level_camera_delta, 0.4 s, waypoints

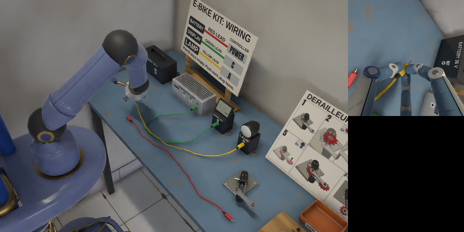R -165 962 1172, -18 73 66, 75 -33 57, 8, tips 0 -14 146, 6 4 143, -12 7 145. Base. Camera 1882, 1 68 73, 100 -1 0

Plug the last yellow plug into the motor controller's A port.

R551500495504543499492t500506497i499499499m505494497 B500500500
